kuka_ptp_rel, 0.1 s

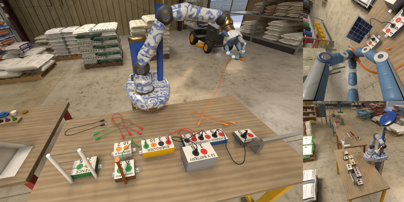R joints -76 22 8 80 -57 74 -87, 325 497 453, 78 8 -62, -61 -6 -79, 7, tips 0 -9 144, 12 4 145, -12 4 145. Torso joints 581. Base. Camera 949 -45 714, -80 9 -60, 15 99 -6

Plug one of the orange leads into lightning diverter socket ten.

PTP_REL {A1 0.08, A2 -0.48, A3 0.24, A4 -1.86, A5 0.23, A6 1.07, A7 -2.14}
GRIP(0.0)
